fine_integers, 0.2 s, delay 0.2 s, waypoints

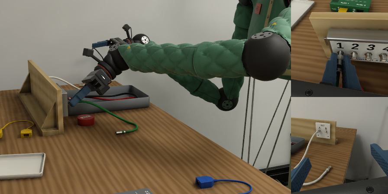R 724 -347 136, 91 41 -7, 41 -87 27, 110. L 894 266 81, 76 29 -58, 16 -95 -26, 11. Camera 978 1631 452, -21 -94 -25, -98 22 0
72432,-34734,13593,-20926,-7555,-20661,11000,89389,26646,8142,-25513,-414,-12306,1054

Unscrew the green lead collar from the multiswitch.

72478,-34725,13581,-20933,-7538,-20668,11000,89351,26671,8015,-31200,-8095,-16727,46
